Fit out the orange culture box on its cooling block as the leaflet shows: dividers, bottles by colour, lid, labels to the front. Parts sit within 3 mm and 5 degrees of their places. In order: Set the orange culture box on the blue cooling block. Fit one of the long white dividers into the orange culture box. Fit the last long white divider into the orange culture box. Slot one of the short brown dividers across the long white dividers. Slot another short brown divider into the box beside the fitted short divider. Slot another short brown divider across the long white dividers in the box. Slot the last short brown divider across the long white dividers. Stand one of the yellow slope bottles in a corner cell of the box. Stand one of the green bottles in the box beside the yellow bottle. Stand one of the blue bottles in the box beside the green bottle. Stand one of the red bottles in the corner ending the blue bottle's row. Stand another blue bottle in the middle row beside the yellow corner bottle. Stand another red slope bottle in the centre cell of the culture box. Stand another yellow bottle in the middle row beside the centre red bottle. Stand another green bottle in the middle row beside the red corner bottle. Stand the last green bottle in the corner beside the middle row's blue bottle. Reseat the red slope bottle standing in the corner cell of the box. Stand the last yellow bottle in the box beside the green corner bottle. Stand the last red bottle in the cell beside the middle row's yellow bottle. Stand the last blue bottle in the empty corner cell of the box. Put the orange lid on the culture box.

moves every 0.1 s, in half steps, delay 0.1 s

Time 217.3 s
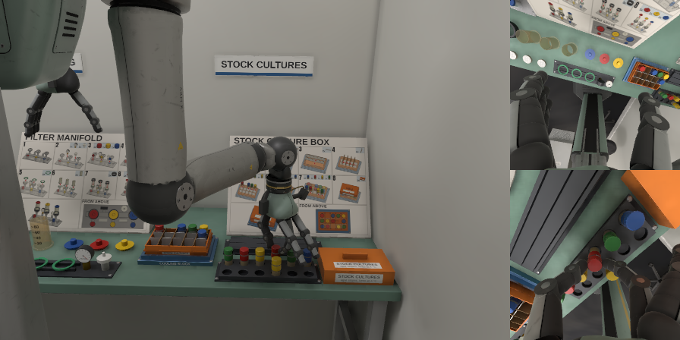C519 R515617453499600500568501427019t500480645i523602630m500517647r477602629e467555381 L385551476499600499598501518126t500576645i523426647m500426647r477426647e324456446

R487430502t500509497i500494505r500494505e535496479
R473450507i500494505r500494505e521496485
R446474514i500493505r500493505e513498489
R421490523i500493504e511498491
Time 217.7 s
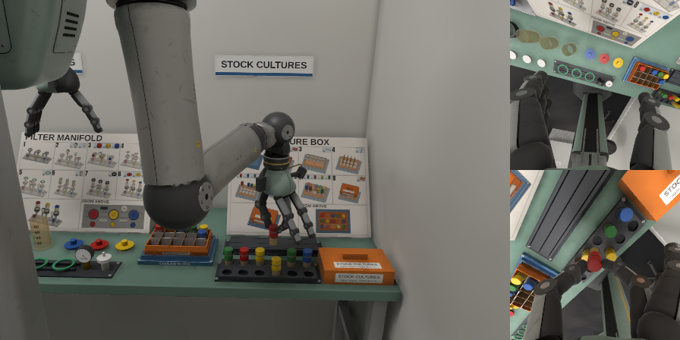C519 R512603454499600500568501426017t500481645i523595635m500516646r477596635e474554376 L385551476499600499598501518126t500576645i523426647m500426647r477426647e324456446

R404498525i500493504r500495504e510498494
R399498527i500493504r500494503e513498504
R396498529502498501500i500494503r500495503
R396498531i500494503
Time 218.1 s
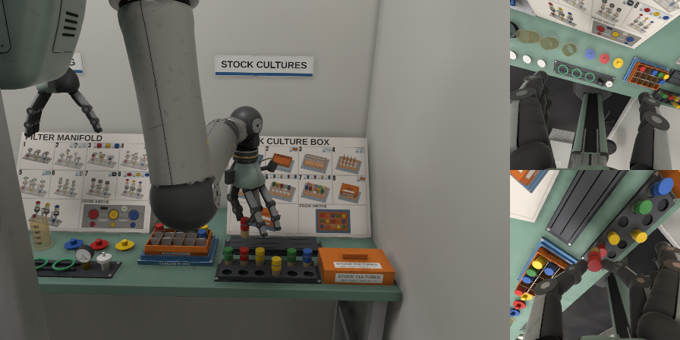C519 R493602460499600500568500426017t500481645i523587640m500516646r477589640e477553374 L385551476499600499598501518126t500576645i523426647m500426647r477426647e324455446

R394498530i500495503r500495502
R396498531499500502500
R398498529i500496502
R402498528r500496502
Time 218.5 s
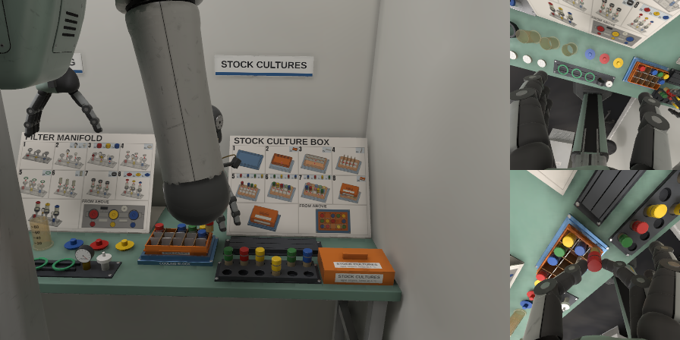C519 R470602467499600500568500427017t500481645i523581643m500516646r477582643e480553380 L385551476499600499598501518126t500576645i523426647m500426647r477426647e324455446

R424502520
R446506514
R472516504
R489522501
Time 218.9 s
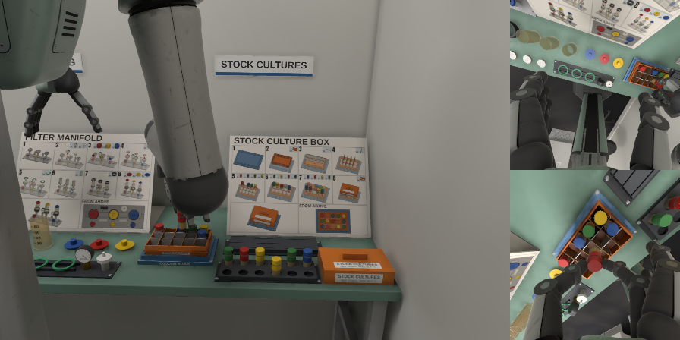C519 R454603472499600500568500427017t500481645i523578645m500516646r477578645e478554388 L385552476499600499598501518126t500576645i523426647m500426647r477426647e324455446

R499518498
hold
hold
hold
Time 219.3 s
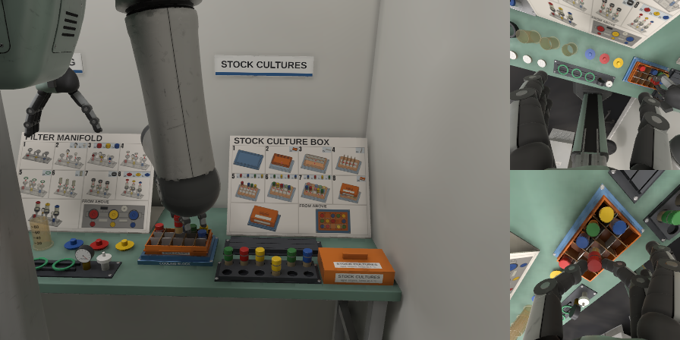C519 R452607472499600500568501427017t500481645i523578645m500516646r477578645e476554388 L385551476499600500598501518126t500576645i523426647m500426647r477426647e323455446

R501512498t500507498m500490497
R501528498t500505498m500492498
R499540498499500498500i500502499m500494498r500502499
R499544498t500504499i500504498m500494498r500504498
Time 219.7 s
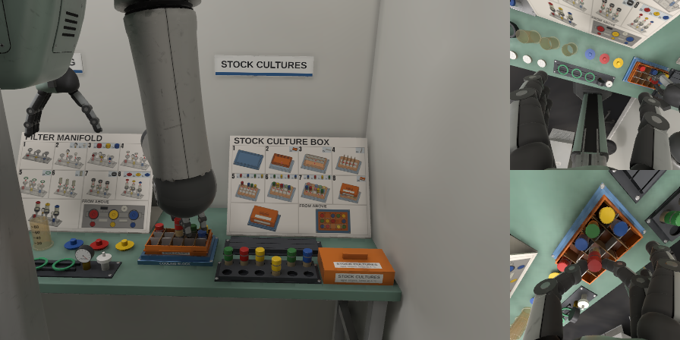C519 R452610472499600500569501427018t500481645i523578645m500517646r477578645e473555387 L385551476499600499598501518126t500576645i523426647m500426647r477426647e323455446

R499534498t500503499i500506497m500494498r500507497
R501518498i500507497m500495498r500507496
R501506498i500507497r500507496
Ri500506497m500495499r500505497
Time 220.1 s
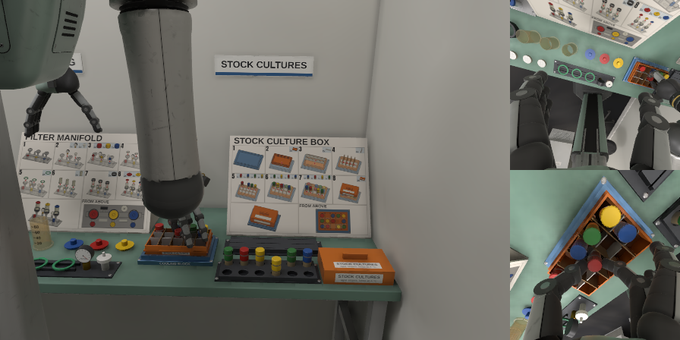C519 R452617472500600499568500427018t500481645i523583642m500517647r477584643e469555387 L385551476499600499598501518126t500576645i523426647m500426647r477426647e323455446

Ri500504497m500495499r500505497
Rt500502500i500503498
Rm500496499
R501502498500498500500t500501500i500500501m500499500r500499500
R501502498500496500500t500499500i500498502m500501500r500498501
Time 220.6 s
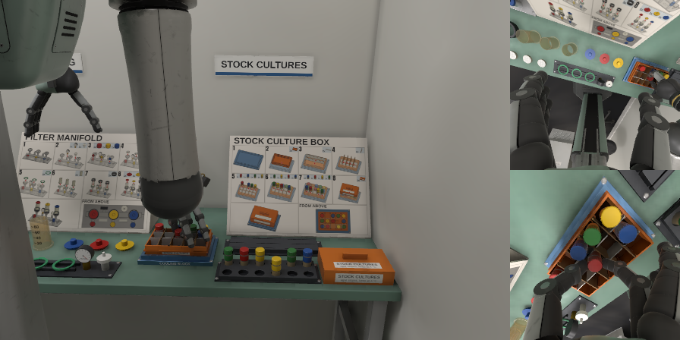C519 R452617472500600500568500427019t500481645i523590638m500517647r477590639e469555386 L385551476499600499598501518126t500576645i523426647m500426647r477426647e323455446

hold
Rt500498500i500498501m500501500
Rt500498500m500502500
R501498496t500497500m500503500
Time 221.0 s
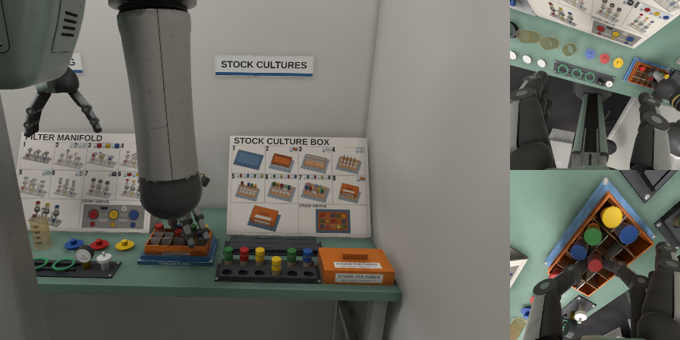C519 R452617472499600500570500428020t500481644i523588640m500518647r477588640e469555386 L385551476499600499598501518126t500576645i523426647m500426647r477426647e324456446

R501486496
R503474497t500498500m500503500
R514468496i500507496m500501500r500507496
R529470487i500510493r500509494
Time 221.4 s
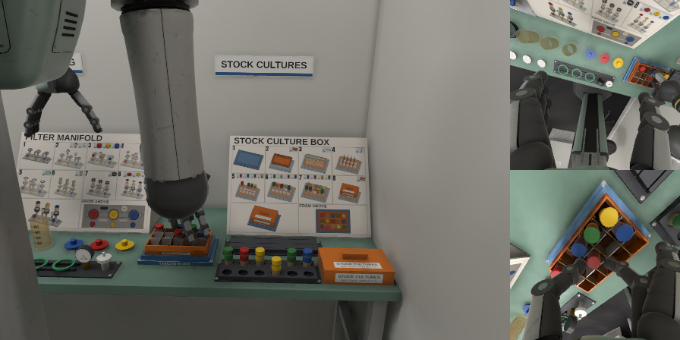C519 R453614472500600500570500428025t500478645i523588640m500521647r477588640e471555386 L385551476499600499598501518126t500576645i523426647m500426647r477426647e324456446

R554480478i500511492r500511492
R577492470i500508493r500508493
R593498466i500506495r500506495
R598500463502500501500r500504497
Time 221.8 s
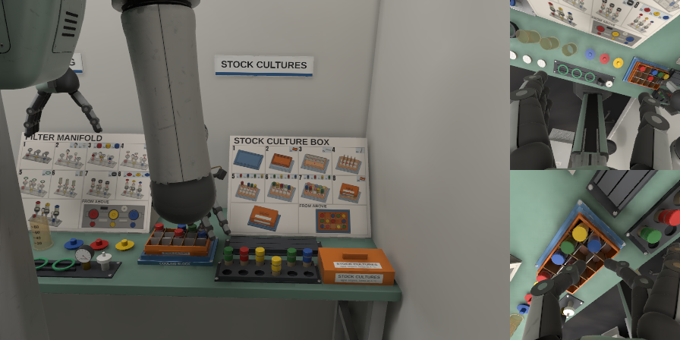C519 R466611467499600499570500428026t500478645i523599632m500521647r477599632e475554381 L385551476499600499598501518126t500576645i523426647m500426647r477426647e323455446

R598500463
R598500463500502500500r500501499
R599498466
R597498465
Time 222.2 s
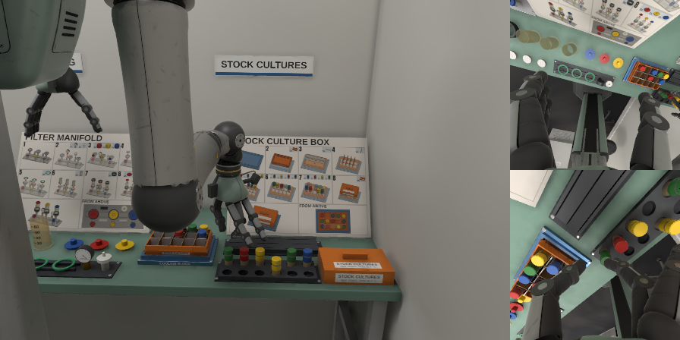C519 R488611459498600500569501428026t500478644i523602629m500521647r477602630e470554374 L385551476499600500598501518126t500576645i523426647m500426647r477426647e323455446

R582502469501500498500
R561508476
R535522485r500503498
R515534492
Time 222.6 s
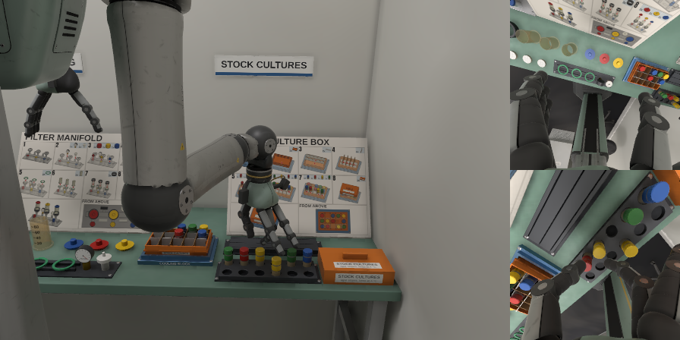C519 R505613454498600501569501428026t500478644i523602629m500521647r477599632e467554375 L385551476499600499598501518126t500576645i523426647m500426647r477426647e324456446

R503534497r500504496
R501526498r500502498
R499514498
hold
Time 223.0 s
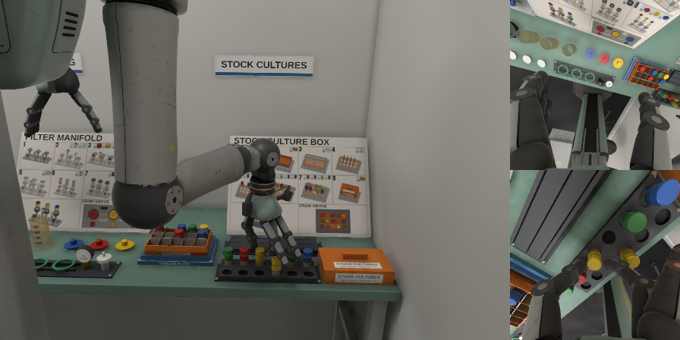C519 R505620453499600500569501428026t500478644i523602629m500521647r477602629e462554377 L385551476499600499598501518126t500576645i523426647m500426647r477426647e324456446

hold
R500498500500502500500t500501500m500498500
R500498500500504500500t500504500m500495500
hold
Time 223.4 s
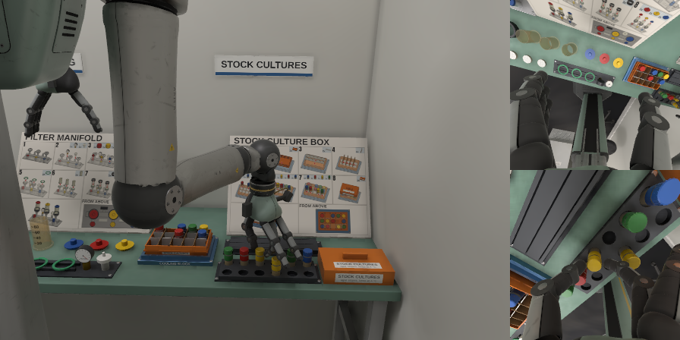C519 R506620454499600500568501427025t500478644i523602629m500520647r477603629e462554378 L385551476499600500598501518126t500576645i523426647m500426647r477426647e324455446

R499496498t500504500m500495500
R499486498t500499500m500499499
R499468498t500502499m500494498r500498501
R499442498t500506498i500496503m500489496r500494505
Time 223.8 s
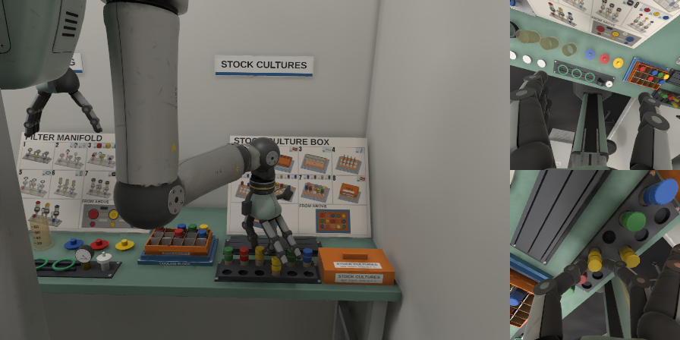C519 R505618454499600500568501427020t500480645i523602629m500518647r477602629e463554377 L385551476499600499598501518126t500576645i523426647m500426647r477426647e324456446

R497426497t500507498i500492506m500489496r500494505
R489432501t500508497m500489496r500494505e535498487
R477450506i500494505r500494505e525498493
R450470515t500508497i500493504m500488496r500493505
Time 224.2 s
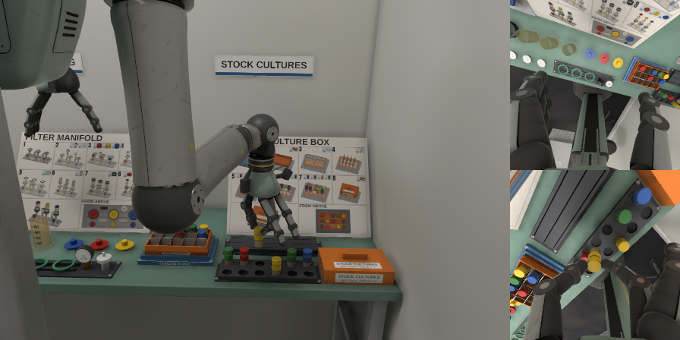C519 R504604454499600500568501426017t500481644i523595635m500516646r477596634e471554373 L385551476499600499598501518126t500576645i523426647m500426647r477426647e324456446

R426488520i500493504r500493504
R409498526i500493504r500493504
R400498530502498501500i500493504r500493504
R398498529r500493504
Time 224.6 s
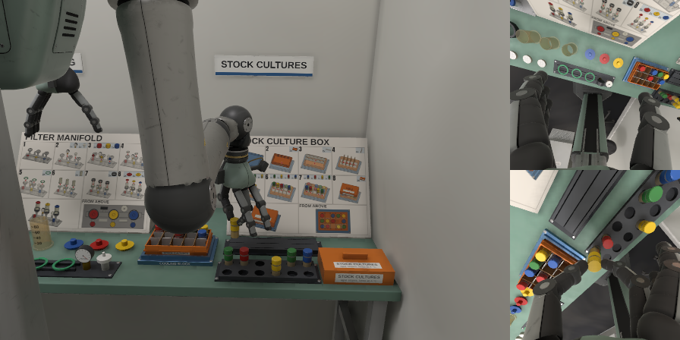C519 R487602459499600500568501427017t500481644i523588640m500516646r477588640e476553372 L385551476499600499598501518126t500576645i523426647m500426647r477426647e324456446

R398498529i500493504r500493504
R398498529499498502500i500494503r500493503
R398498529
R400498530
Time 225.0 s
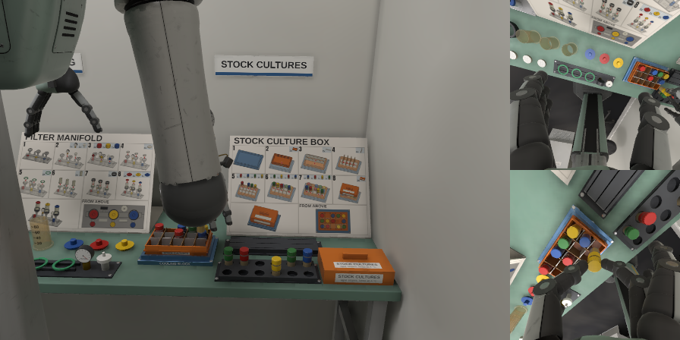C519 R465602466499600500569501428017t500481644i523580644m500516646r477580644e479554378 L385551476499600499598501518126t500576645i523426647m500426647r477426647e324456446

R407500528
R426502520
R449508512
R474518505
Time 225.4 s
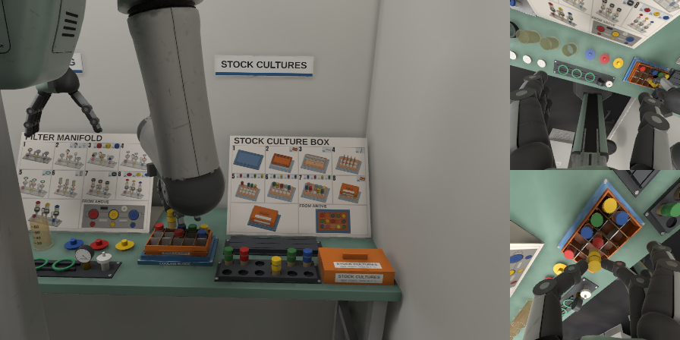C519 R447602472499600500569501428017t500481644i523579644m500516646r477578644e477554388 L385552476499600499598501518126t500576645i523426647m500426647r477426647e324456446

R489522501
R499514498
hold
hold
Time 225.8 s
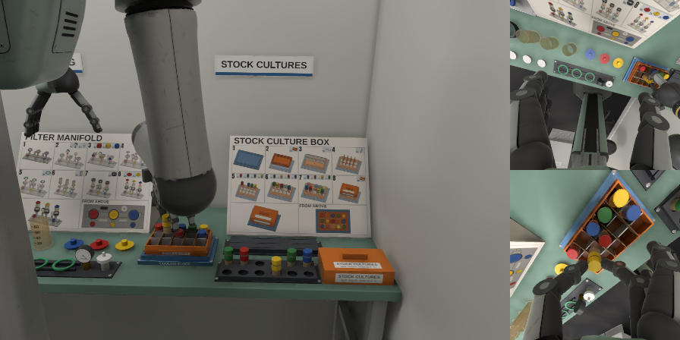C519 R445606472499600500569501428017t500481644i523579644m500516646r477578644e474554389 L385551476499600500598501518126t500576645i523426647m500426647r477426647e323455446

hold
R502514499498500499500t500506499i500498501m500491497r500500501
R502528499t500505499i500499501m500492497
R501538498499500498500t500504499i500501500m500494498r500502499
R501542498t500504499i500504498m500495498r500504498
